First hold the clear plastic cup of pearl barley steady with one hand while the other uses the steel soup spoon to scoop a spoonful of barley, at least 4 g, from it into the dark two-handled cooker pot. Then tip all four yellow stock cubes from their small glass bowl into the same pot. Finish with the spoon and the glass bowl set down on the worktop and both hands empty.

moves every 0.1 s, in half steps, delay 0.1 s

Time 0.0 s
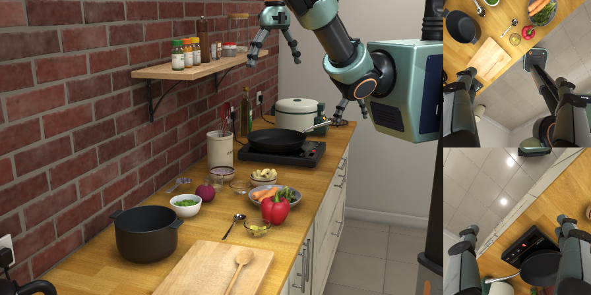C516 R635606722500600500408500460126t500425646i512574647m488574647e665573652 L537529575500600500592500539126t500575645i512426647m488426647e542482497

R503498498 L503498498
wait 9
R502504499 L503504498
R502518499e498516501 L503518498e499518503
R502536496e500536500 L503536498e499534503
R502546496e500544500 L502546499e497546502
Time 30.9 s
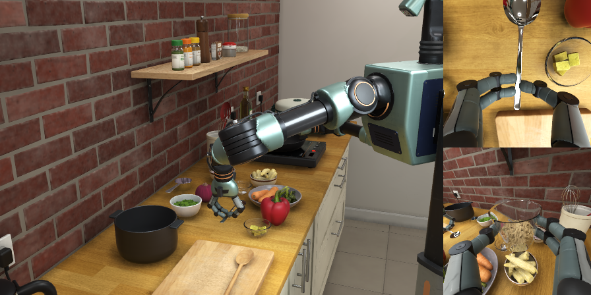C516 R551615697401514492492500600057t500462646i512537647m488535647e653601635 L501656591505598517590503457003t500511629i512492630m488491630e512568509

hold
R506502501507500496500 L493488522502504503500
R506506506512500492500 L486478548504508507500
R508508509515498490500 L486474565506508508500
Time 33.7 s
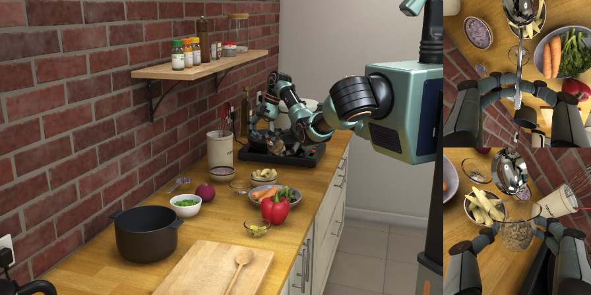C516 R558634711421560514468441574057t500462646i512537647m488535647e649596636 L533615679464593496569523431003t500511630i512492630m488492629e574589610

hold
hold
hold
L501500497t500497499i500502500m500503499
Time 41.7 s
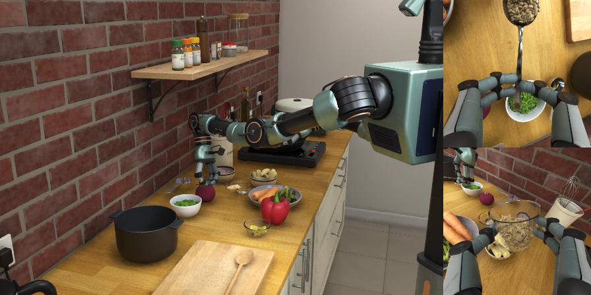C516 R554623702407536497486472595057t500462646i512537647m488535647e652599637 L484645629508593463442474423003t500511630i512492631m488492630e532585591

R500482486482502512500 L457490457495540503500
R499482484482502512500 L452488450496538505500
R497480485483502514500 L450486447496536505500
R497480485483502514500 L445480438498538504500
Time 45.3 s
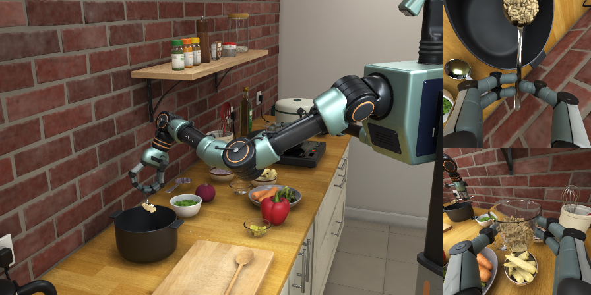C516 R551615697401514492492500600057t500462646i512537647m488535647e653602634 L434631588456588483421453460003t500511630i512492631m488491630e514591543

L500486486523490528500
L500486486522490529500t500496498i500503499
L501488487521490527500
L502488489521490527500
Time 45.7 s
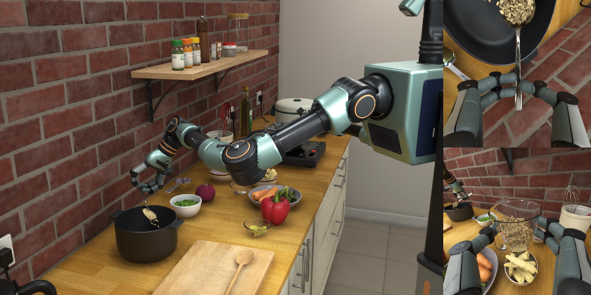C516 R551615696401514492492500600057t500462646i512537647m488535647e653602634 L432629585439579493436445447003t500511629i512491632m488492630e514587525

L506486487522490529500
L509486484520490530500
L513486484517490529500
L514486486518490531500
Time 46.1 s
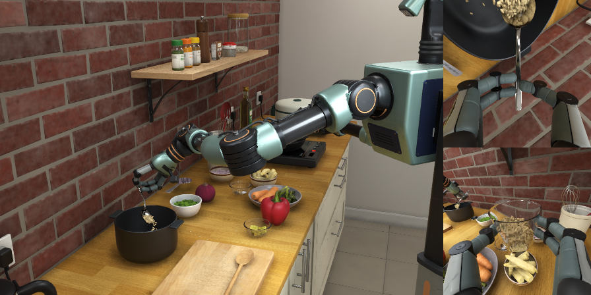C516 R551615697401514492492500600057t500462646i512537647m488535647e653602634 L433626583424565498452441435003t500511630i512491632m488491630e512577514

L514486486518490531500
L514488486518490531500i500504497m500502499
L516488484516490531500
L519490485514490532500
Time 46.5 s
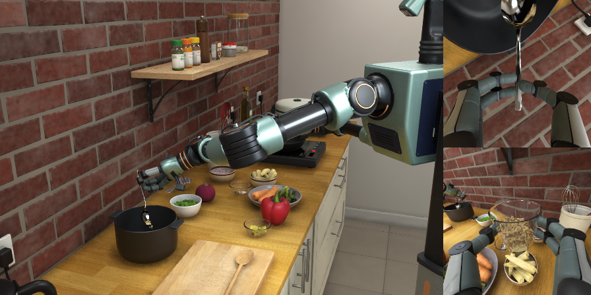C516 R551615697401514492492500600057t500462646i512537647m488535647e653602634 L435624581411546499470441425003t500511630i512492632m488491630e512571510

L522492486513490534500
L523494487513490534500
L524492489512490536500
L522492490512490536500
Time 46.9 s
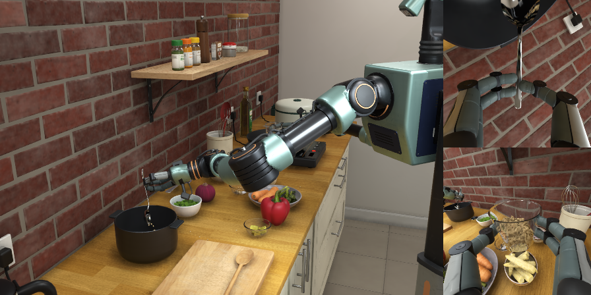C516 R551615696401514492492500600057t500462646i512537647m488535647e653602634 L438622579403524496490444418002t500511630i512492631m488492630e518584508

L521494491511490534500
L514494493507494522500
L511490495t500496497i500504498m500503499
L511462495i500505498
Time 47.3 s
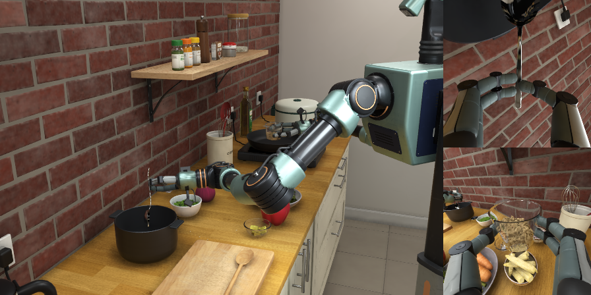C516 R551615697401514492492500600057t500462646i512537647m488535647e653602634 L442621577401506491505449414002t500510629i512492631m488492630e527599510

L517436493t500495497
L524426496503498498500i500505497m500504498
L526438499506496491500t500494496i500506497
L531458506511494483500
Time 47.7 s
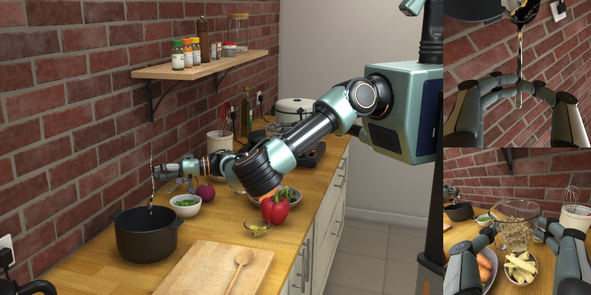C516 R551615696401514492492500600057t500462646i512537647m488535647e653602634 L445610577401507491505450413001t500510629i512493631m488492630e520587507

L535480513516490477500t500493496i500507497m500505498
L538494513520488472500
L539502515522490468500
L538506513522490468500t500492495i500507496m500506497
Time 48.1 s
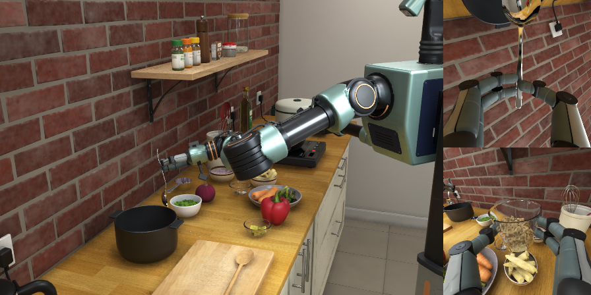C516 R551615697401514492492500600057t500462646i512537647m488535647e653602634 L452607580404525486502460408000t500510630i512493631m488493630e515578509

L538512511521488469500
L537520509521490469500
L536524510522490471500
L534530508522488471500
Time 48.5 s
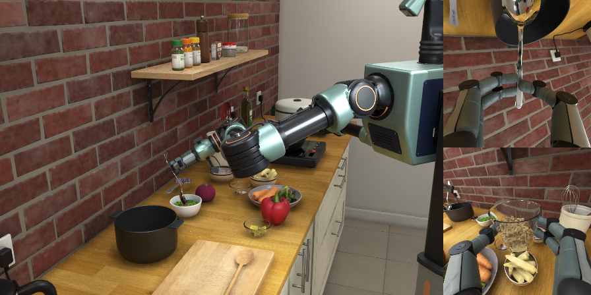C516 R551615696401514492492500600057t500462646i512537647m488535647e653602634 L459612583413548486502475403000t500510630i512493631m488493630e514577511

L536538507522488468500i500506496m500504497
L533538507521490469500t500494496i500506497m500504498
L533542507521488469500
L533544509521488469500t500493495i500506496
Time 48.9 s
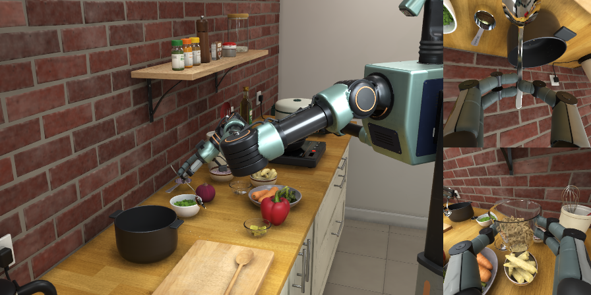C516 R551615697401514492492500600057t500462646i512537647m488535647e653602634 L466621585427568488507489401000t500510630i512493631m488493630e513577512

L533542509521488469500m500505497
L533542509519486468500t500492495i500507496
L534542508518486469500
L536542510518486469500
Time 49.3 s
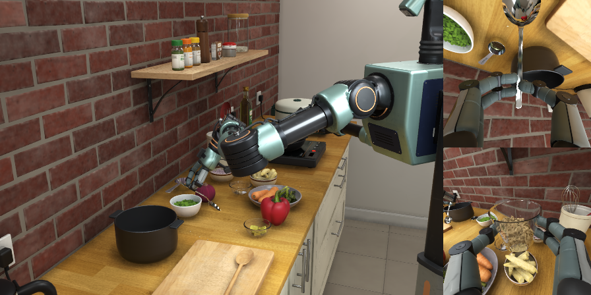C516 R551615696401514492492500600057t500462646i512537647m488535647e653602634 L473631588445583492516501401000t500510630i512493631m488493630e513577513

L534538511518486469500
L536538514517486467500
L537538516515486468500
L538538518515484468500
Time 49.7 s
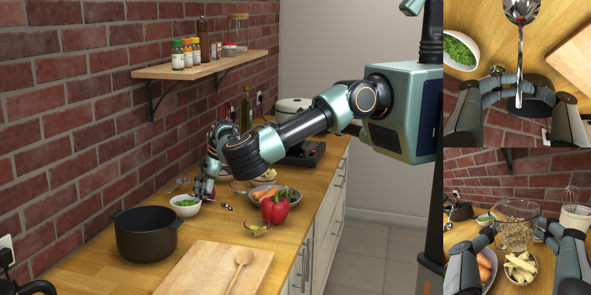C516 R551615696401514492492500600057t500462646i512537647m488535647e653602634 L481640591466594499527508404000t500510630i512493631m488493630e514579513

L539538519514484467500
L539536522514484467500
L538536525512484468500
L539536527509482467500
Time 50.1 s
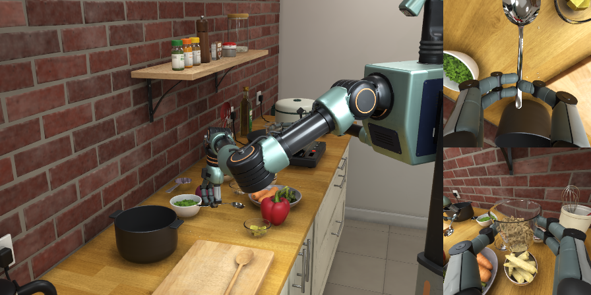C516 R551615697401514492492500600057t500462646i512537647m488535647e653602634 L489649596489599506541510409000t500510630i512493631m488493630e517588515

L538538528509484467500
L537540531509484467500t500493495i500506496
L535540527508484468500
L523542516506488479500
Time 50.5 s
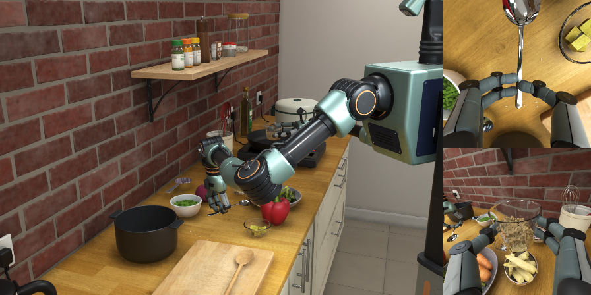C516 R551615697401514492492500600057t500462646i512537647m488535647e653602634 L497658603512599512553504415000t500510630i512493631m488493630e522599522

L511544505t500494497i500505497m500504498
L503540498
L503536498
L503528498t500494496
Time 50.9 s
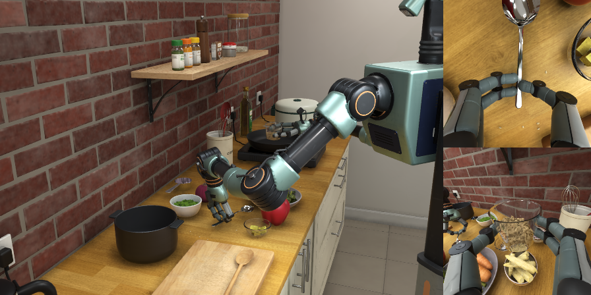C516 R551615696401514492492500600057t500462646i512537647m488535647e653602634 L498667604517597515556502417000t500510630i512493631m488493630e526605525

L502520499
L502508499
hold
Lt500494497i500506497m500505498
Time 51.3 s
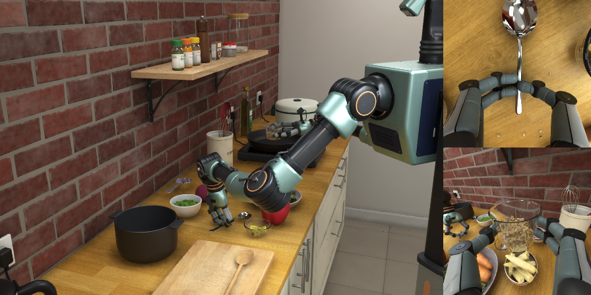C516 R552615696401514492492500600057t500462646i512537647m488535647e653602634 L499670604517597515556503417000t500509629i512493631m488493630e528607527

Lt500493496i500507496m500505497
Lm500506497
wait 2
Lt500497497i500503497m500502498
Lt500506501i500493499m500493500
Lt500514502i500485500m500485501
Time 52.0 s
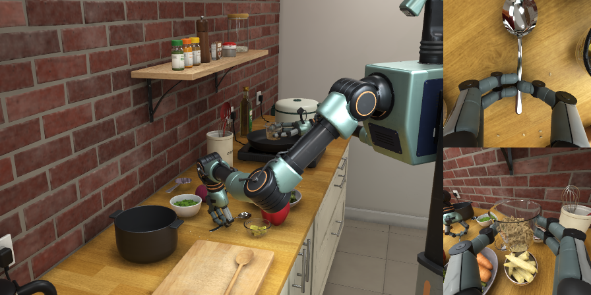C516 R552615696401514492492500600057t500462646i512537647m488535647e653601634 L499670604517597515556503417000t500509629i512493631m488493630e528607527

Lt500516502i500484501m500484501
Lt500514501
Lt500505500
hold
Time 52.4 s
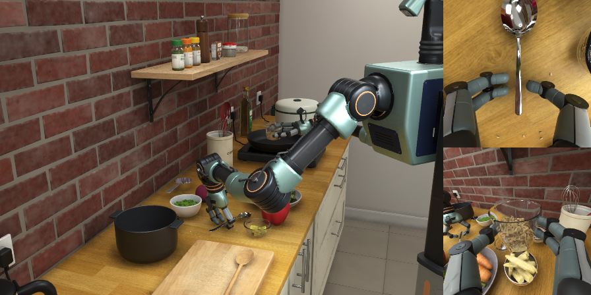C516 R551615697401514492492500600057t500462646i512537647m488535647e653602634 L498671604517597515556502417028t500524630i512479631m488478631e528607527

Lt500499500
hold
hold
L502488499
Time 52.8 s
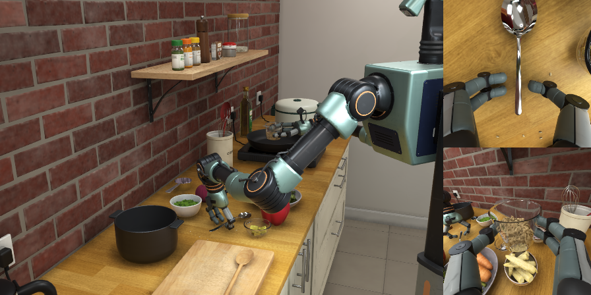C516 R551615696401514492492500600057t500462646i512537647m488535647e653602634 L499671604517597515556502417031t500525630i512477631m488477631e528607527

L503476498t500502500i500497500m500498500
L503462498t500510502i500489503m500489503
L503450498t500513508i500481514m500481514
L502442499t500521515i500481514m500480514
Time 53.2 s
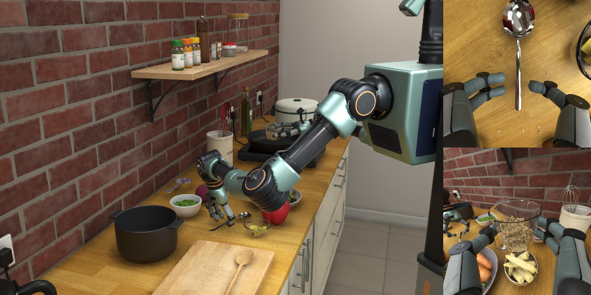C516 R551615697401514492492500600057t500462646i512537647m488535647e653602634 L499667604517597515556503417037t500528630i512473632m488473631e527605525

L503440498t500525512i500474510m500474510
L517444489501510494500t500523507i500480504m500481504
L534452472503522486500i500487501
L547462462506528479500m500495500
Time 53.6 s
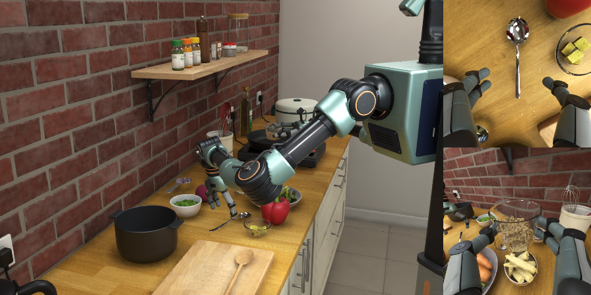C516 R551615697401514492492500600057t500462646i512537647m488535647e653602634 L500655604518597514554502416095t500556646i512444647m488444646e522598522

L552468458506530479500
L552474458506530479500
L552476458506530479500
L552482458506528479500
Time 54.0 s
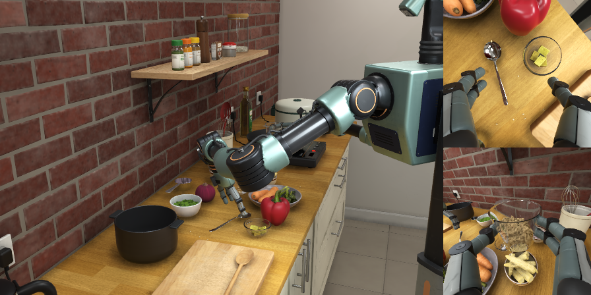C516 R551615696401514492492500600057t500462646i512537647m488535647e653602634 L510649596534593512535499406105t500562646i512439647m488439646e516585514

L550488460507528481500
L537492468506520487500
hold
L506496494
